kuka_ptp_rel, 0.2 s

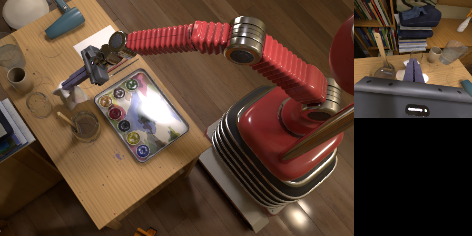R joints -40 48 74 -103 -28 -96, 609 652 912, 23 79 -57, 96 -28 -1, 2. Camera 2 733 2126, 22 -25 -94, -61 -79 7

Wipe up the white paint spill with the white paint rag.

GRIP(0.0)
